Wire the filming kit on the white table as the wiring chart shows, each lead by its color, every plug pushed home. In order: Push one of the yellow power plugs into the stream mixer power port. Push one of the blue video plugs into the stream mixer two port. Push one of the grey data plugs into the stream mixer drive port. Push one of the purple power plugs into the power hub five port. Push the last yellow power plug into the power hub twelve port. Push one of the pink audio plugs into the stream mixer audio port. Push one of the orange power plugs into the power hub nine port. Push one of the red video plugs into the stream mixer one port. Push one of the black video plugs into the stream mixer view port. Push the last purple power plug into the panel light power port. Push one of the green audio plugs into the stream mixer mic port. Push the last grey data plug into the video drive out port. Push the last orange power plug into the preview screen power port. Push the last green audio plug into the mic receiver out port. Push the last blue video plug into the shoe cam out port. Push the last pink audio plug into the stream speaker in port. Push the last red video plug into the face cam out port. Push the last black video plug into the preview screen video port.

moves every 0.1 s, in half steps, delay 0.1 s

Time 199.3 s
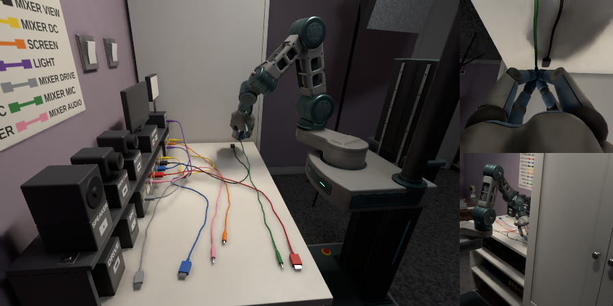C524 R511588506490583554419461544000t500489659i511500659m500508657r491500658e565485472

R463460467499462497500t500527482i462500472m500467475r535500473
R463464465498460499500t500530479i458500466m500463470r539500468
R463464465498462499500t500533476i454500460m500459464r543500462
R462464464498462499500t500536472i451500454m500456458r546500456
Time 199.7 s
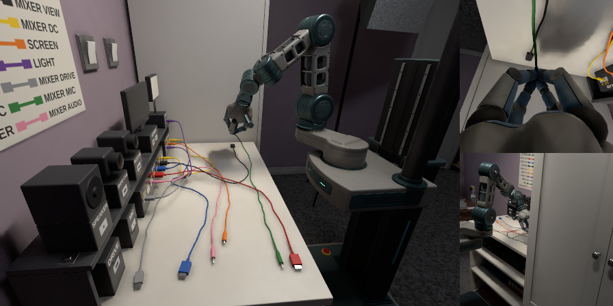C524 R504579498476584549410462521000t500490659i511500659m500508657r491500658e573484474

R462466464498462499500t500539468i448500448m500453452r549500450
R465464466498462499500
R463464467498462499500
R463464467498460499500
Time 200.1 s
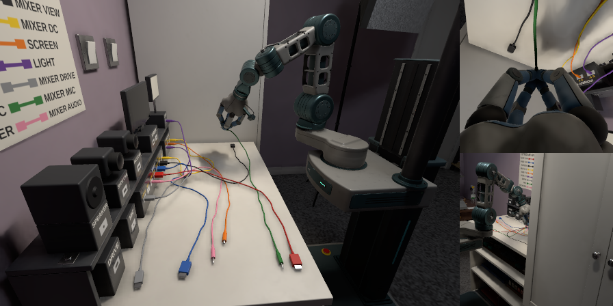C524 R495571490465585539407464496000t500490659i511500659m500508657r492500658e578483475

R463464467498460499500
R463464467498462499500
R462466462498462499500t500537471i450500452m500456456r547500454
R464468454498462499500t500534474i453500458m500459462r544500460
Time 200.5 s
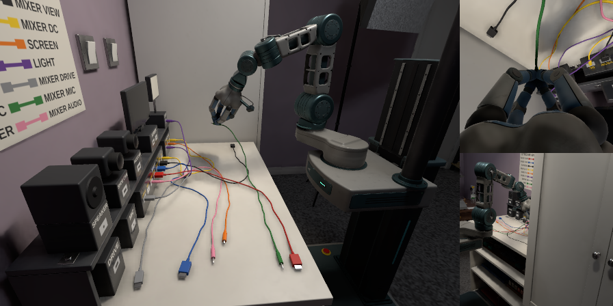C524 R487564483456586527412464470000t500490659i511500659m500508657r492500658e580483476

R468476436498464499500t500529480i459500467m500464471r538500469
R473492412498468499500t500524484i466500475m500471479r531500477
R478504397498470499500t500522487i470500480m500475483r528500481
R480508391500472500500
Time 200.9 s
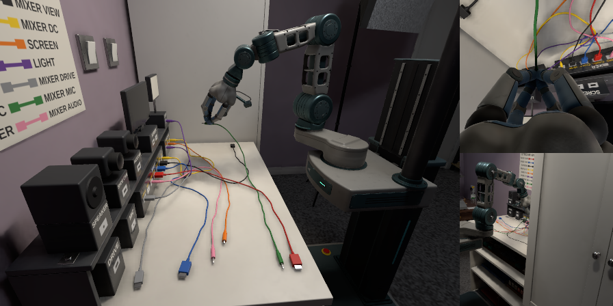C524 R480560467452586514422465449000t500489659i511500659m500508657r491500658e578483475

R483508390500472500500
R483508390500472500500
R483508390499474502500
R482508392499474502500
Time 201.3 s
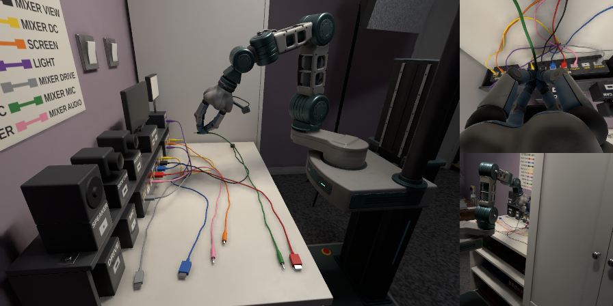C524 R476562444450586504434465433000t500489659i511500659m500508657r491500658e571483470

R482506392498472499500
R482508392498472499500
R480512393500476500500t500523485i467500477m500472480r531500478
R479518395499478502500t500522487i469500480m500474483r528500481e454516452
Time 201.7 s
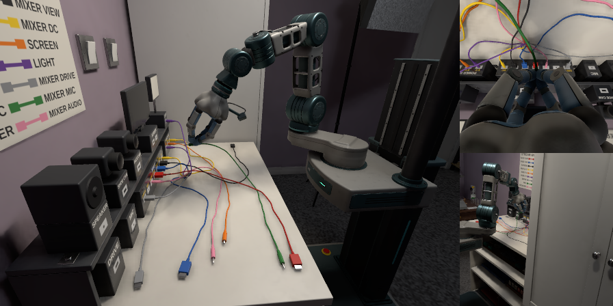C524 R473564420450586494448465422000t500489659i511500659m500508657r491500658e563484462

R471540411499490502500
R465568439499510502500t500523485i467500477m500472480r531500478
R457588455500520500500t500527482i462500471m500467474r535500473
R455596470500518500500t500530479i458500466m500463469r539500468
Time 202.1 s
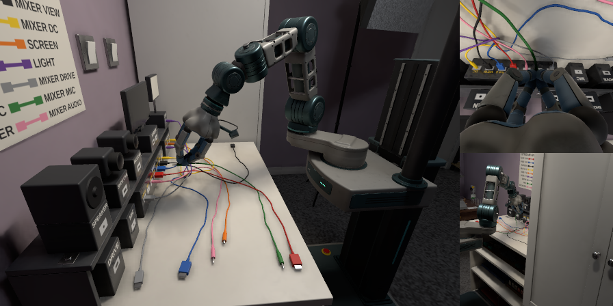C524 R466575403450587494449465421000t500489659i511500659m500508658r491500658e552488449

R448584484499512502500t500533476i454500460m500459464r543500462
R440560492t500536472i451500454m500456458r546500456
R444532496t500539468i448500448m500453452r549500450
R460512501499502502500
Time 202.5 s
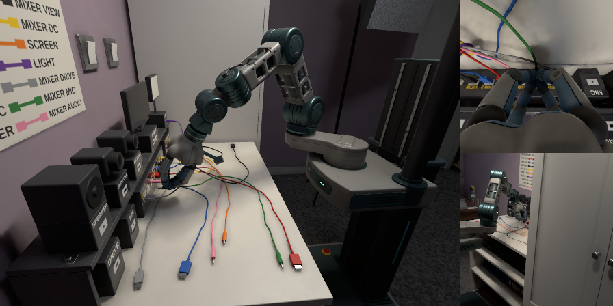C524 R455590399450587497444465425000t500490659i511500659m500508657r491500658e538496437

R474500503
R484498501t500537471i450500452m500456457r547500454
R487500500t500533476i455500461m500461465r542500463
R489500499t500528482i461500470m500467474r536500472
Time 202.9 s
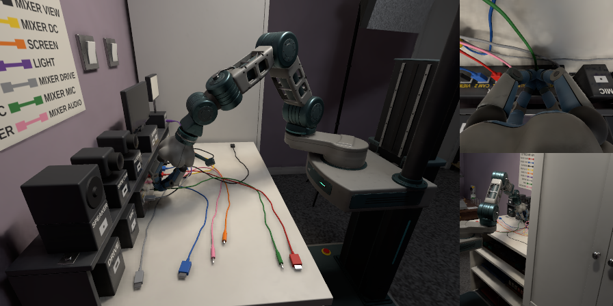C524 R449591399450586497444465425000t500490659i511500659m500508657r491500658e534499435

R489498499t500522486i468500478m500474481r529500480
R489498499t500521487i469500480m500475483r528500481
R489498499t500523485i467500477m500472480r530500478
Rt500527482i462500471m500467475r535500473
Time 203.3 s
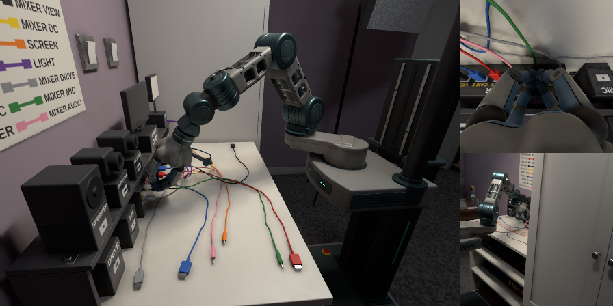C524 R448591399450587498444465425000t500489659i511500659m500508657r491500658e533500434

Rt500530479i458500466m500463470r539500468
R497500501t500533476i454500460m500459464r543500462
Rt500536472i451500454m500456458r546500456
Rt500539468i448500447m500454452r549500449
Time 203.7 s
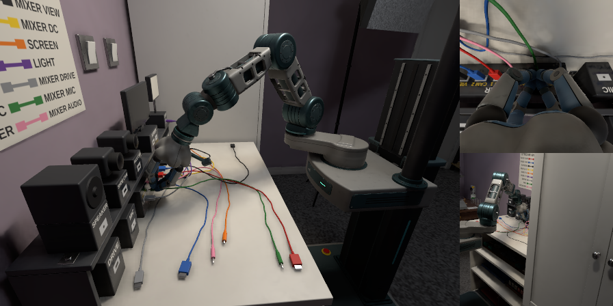C524 R447591399450586497444465425000t500490659i511500659m500508657r491500658e533500434

R493498501i448500448r549500450
R488498501m500454453
R485498499
R482498500
R480498500
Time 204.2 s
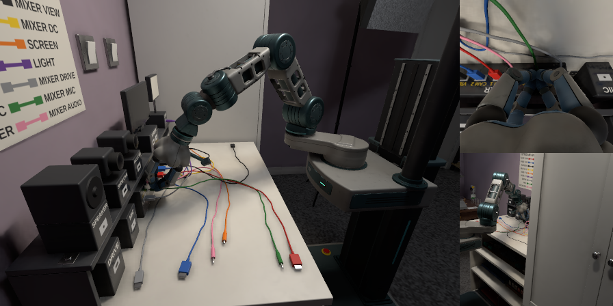C524 R447591399451587498443466425000t500490659i511500659m500507657r491500658e532500434

R478496501
R478498501
R478496501
hold
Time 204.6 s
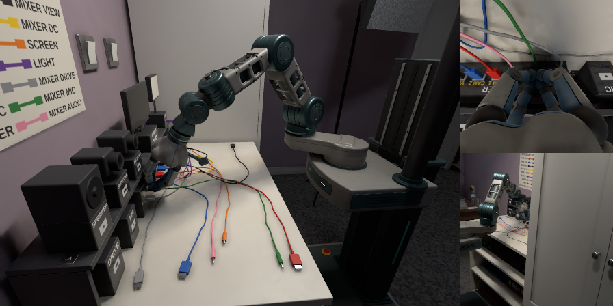C524 R445591399451587498443466425000t500490659i511500659m500507657r491500658e531501433

R480496500
R489498499
R499500502
R500500500
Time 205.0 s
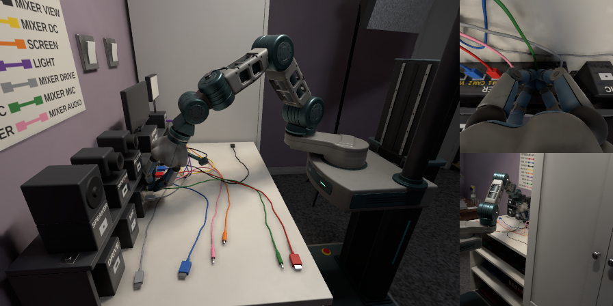C524 R445591399451587498443466425000t500490659i511500659m500507657r491500658e531501433

R499500502
hold
hold
Rt500505494i486500491
Rt500487498i506500500
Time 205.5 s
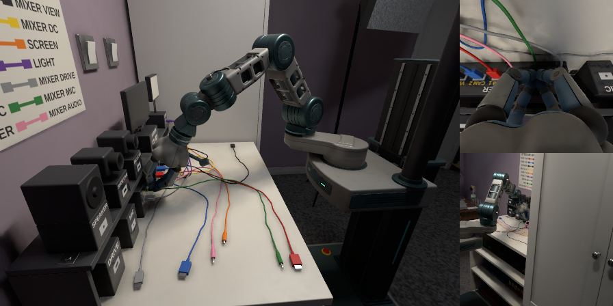C524 R445591399450586497444465425000t500490659i511500659m500507657r491500658e531500434

Ri508500500
Ri505500500
Rt500501501i500500499
Rt500505501i497500499
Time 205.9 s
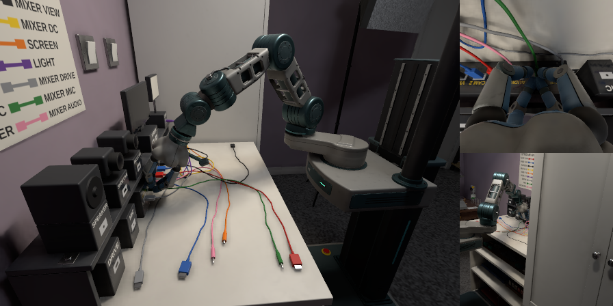C524 R445591399449586497444465425010t500478657i517500659m500507657r492500658e532500434

Rt500506501i496500499
Ri494500498
Ri494500498
Ri493500498
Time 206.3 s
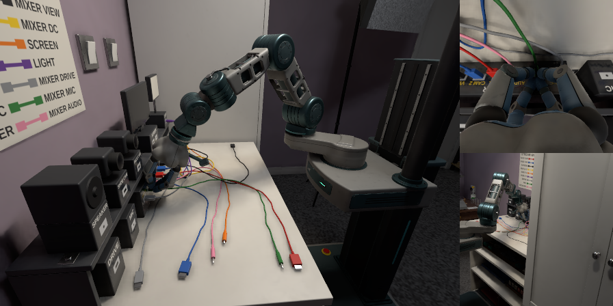C524 R445591399449586497444465425005t500483658i515500659m500507657r492500658e532500434

Ri498500499
Ri500500499
Ri501500499
R506492501
R518480500i500500499
R536468490500496500500
R553464472499490502500
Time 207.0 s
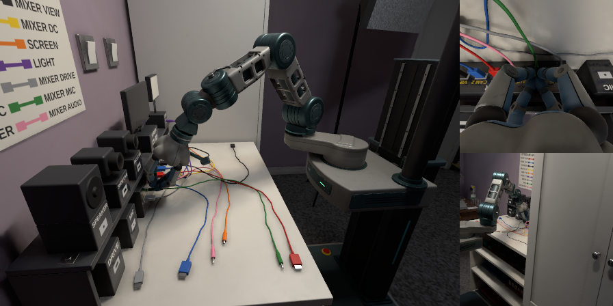C524 R447589399449586497444465425004t500484658i516500658m500507657r492500658e533499434

R549472443497484507500
R527488413497476512500e519502483
R509500396497472512500
R503504391495472511500
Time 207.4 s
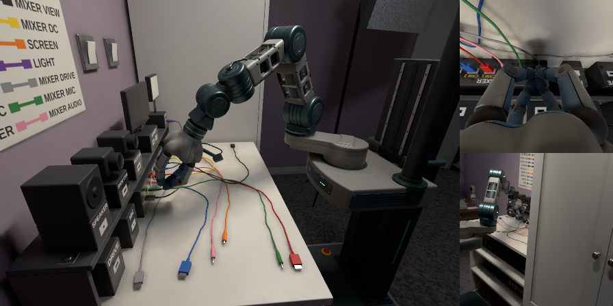C524 R456583387446584490455461420004t500484658i516500658m500507657r492500658e540496434

R501502390494470513500
R503502391494470513500
R502502393493470514500
R503502391493470514500
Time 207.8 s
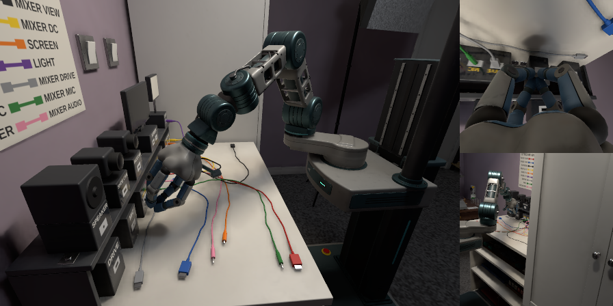C524 R456584364443578475476455414004t500484658i516500658m500507657r492500658e538499425

R499514400494472513500
R491530412495478511500
R489534439497486507500t500500499
R493520472498492504500
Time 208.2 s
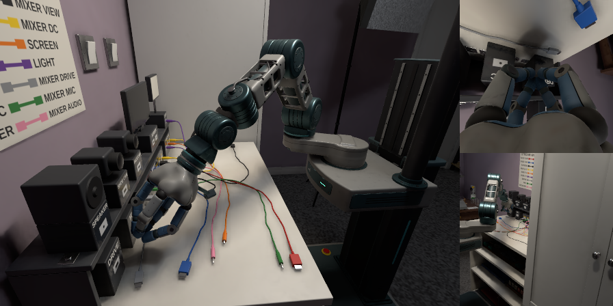C524 R456587342442572461497451413004t500484658i516500658m500507657r492500658e535505415

hold
hold
hold
Rt500507500i493500500m500471478r533500474
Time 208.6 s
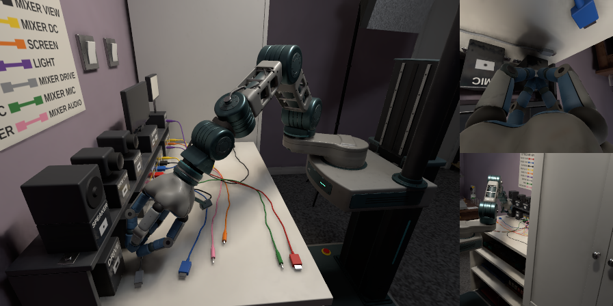C524 R455589338443571459501450413004t500484657i516500658m500507657r492500658e533508412

Rm500502501r499500500
Rm500502501
Rr500500499
hold
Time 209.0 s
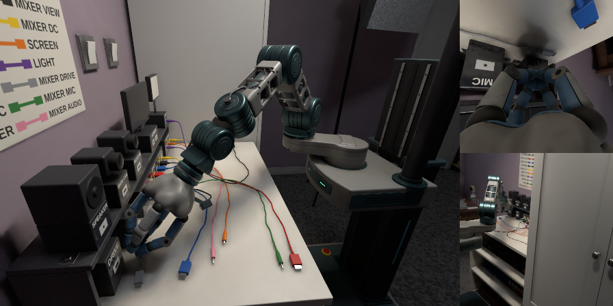C524 R455589338443571459501450413003t500488658i513500659m500510658r489500659e533508413

hold
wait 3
R494532499
R489560499e484538488
R489556499
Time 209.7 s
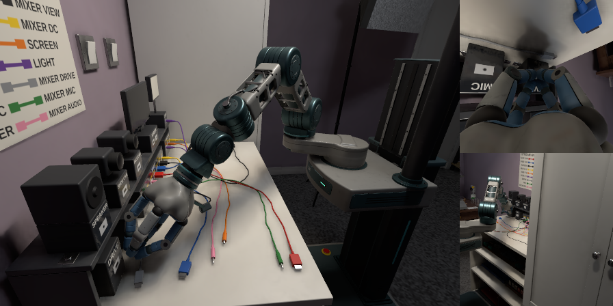C524 R454594339443571459501450413004t500488658i512500659m500511658r488500659e532509412

R496530500
R500518500
R501514498
R500510500i497500498
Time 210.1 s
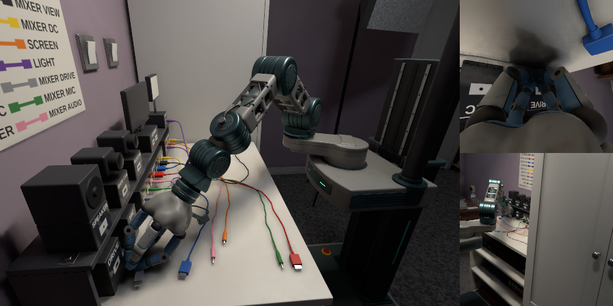C524 R453600338442571459501450413004t500488658i511500658m500511659r488500659e530514410

R504508500501500498500i496500498
R513508500506498492500i496500497
R524506500511496485500i495500497
R531504499515494483500i496500498
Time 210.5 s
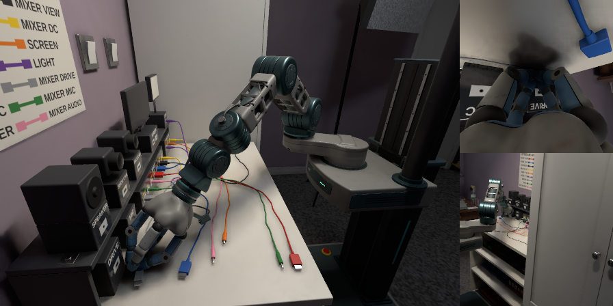C524 R454601339445573460500452412005t500488658i509500657m500512659r488500658e530514410

R534502498516492481500i497500499
R531502499513492482500i498500500
R529502500512492484500i499500500
R530502501512492484500
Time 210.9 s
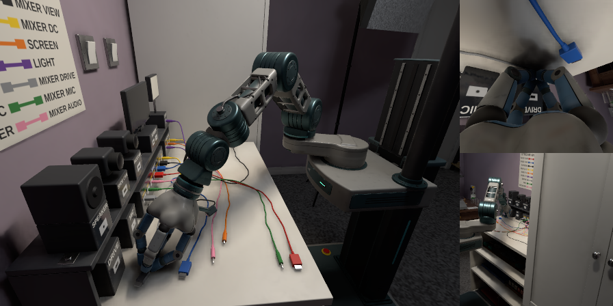C524 R461601339456583465499461408005t500489658i511500658m500512659r488500658e530512409

R529502500511492485500
R518502500509494491500
hold
hold
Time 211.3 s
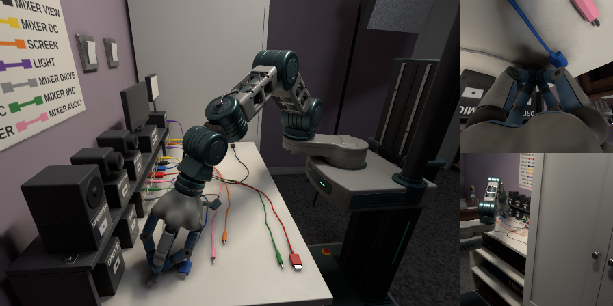C524 R466601339465588469500467406005t500489658i511500658m500512659r488500658e530511408

R500494500
R498482499
R498462499499492502500
R500450500497484505500
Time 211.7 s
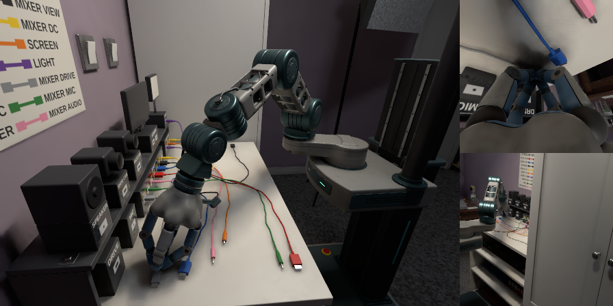C524 R465599338465588469501467406005t500488658i511500658m500512659r488500658e530510408

R503462504498476508500
R504482502498468510500
R502494501498464510500
R501494503498464510500
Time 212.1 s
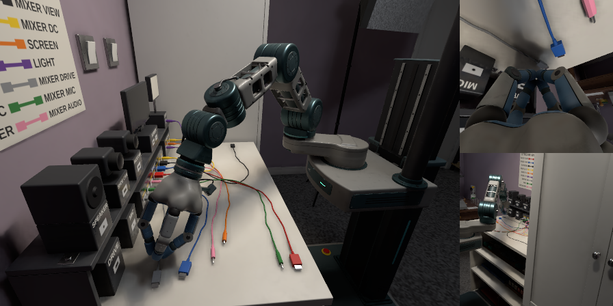C524 R466592338466586461522466408005t500488658i511500658m500512659r488500658e531507413

R502494501497466512500
R502496501497466512500
R504496502498464510500
R501496503498464510500
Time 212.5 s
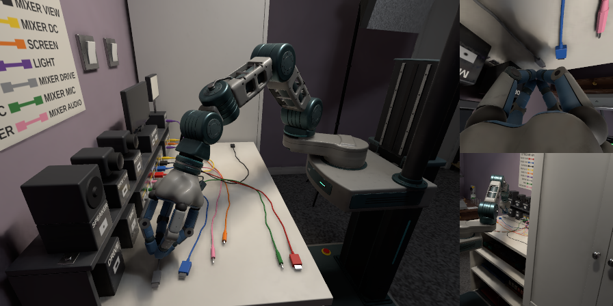C524 R467591338471582451547468418005t500488658i511500658m500512659r488500658e529507418

R501494503498466510500
R502494501498466510500
R502496501497464512500
R501496503497464512500
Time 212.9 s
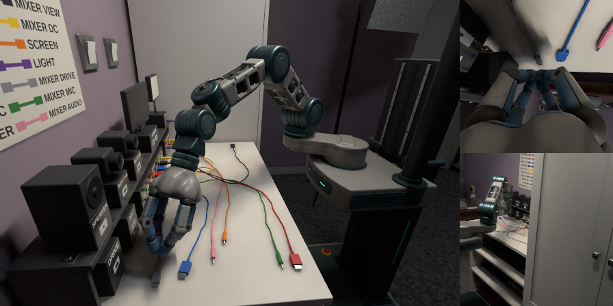C524 R467590338478580443569472433005t500488658i511500658m500512659r488500658e527508422

R501496503498466510500
R502494501498466510500
R502496501498464510500
R502496501497464512500
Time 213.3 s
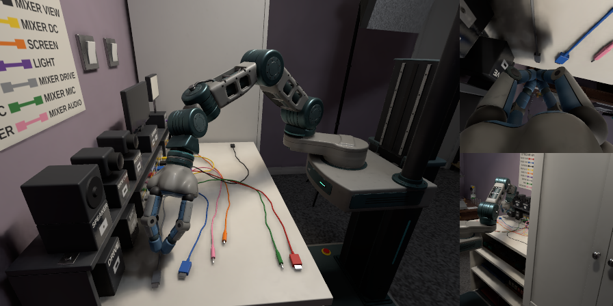C524 R468589338487577438586477454005t500488658i511500658m500512659r488500658e523510425

R502496501498466510500
R503496499498466510500
R503496499498464510500
R500496500498464510500
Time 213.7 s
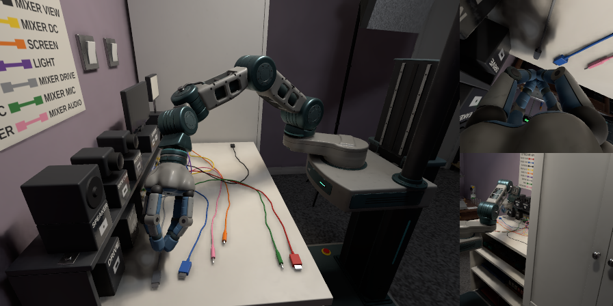C524 R469588338498576434596484478005t500488658i511500658m500512659r488500658e518514425

R500496500498466510500
R503496499498468510500
R503496499497480505500
R500498500499492502500
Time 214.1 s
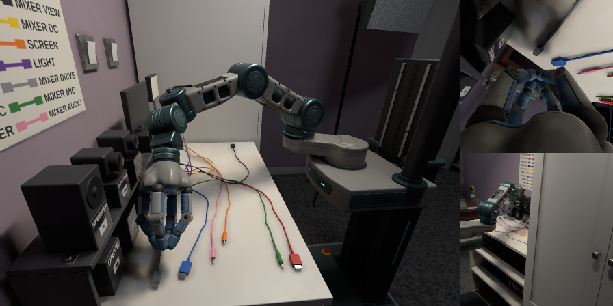C524 R469587338508575434600491502005t500488658i511500658m500512659r488500658e513519424

hold
hold
Rt500491499i494500496r506500496
Rt500485499
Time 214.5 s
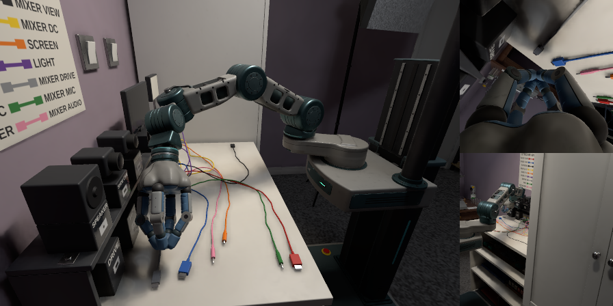C524 R469587338509575434600491504005t500488658i511500658m500512659r488500658e512520424

Ri495500497
Rt500493500r504500498
hold
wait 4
R495538497498498499500e488528497
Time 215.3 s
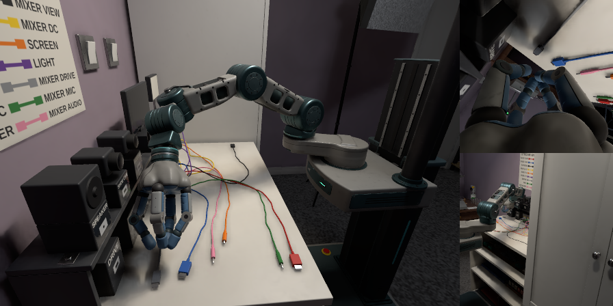C524 R469587338509575434600491503020t500474657i509500656m500513659r491500656e512520424

R490572493498496499500e480552491
R490566493500496500500
R495536496
R500522500
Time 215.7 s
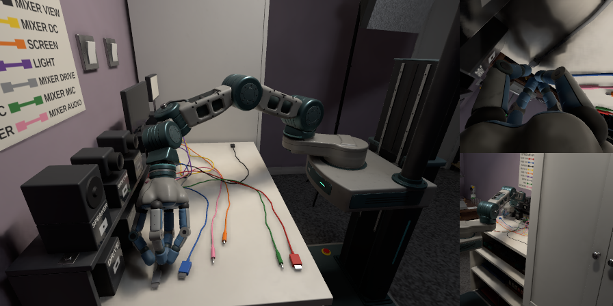C524 R468597337511574434599491506020t500474657i509500656m500513659r491500656e509527422

R500522500
R500512500
hold
hold
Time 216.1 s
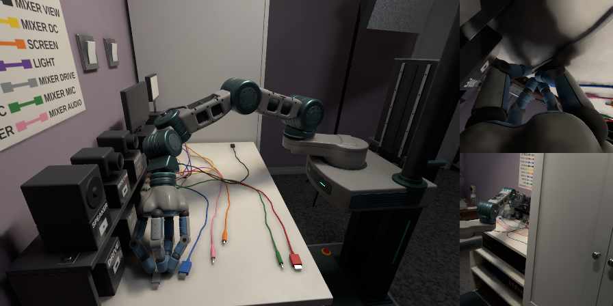C524 R468601337511574434599491506020t500474657i509500656m500513659r491500656e508530422

hold
Rt500505500i497500501m500492498r503500501
hold
Rt500505500
Rt500505500
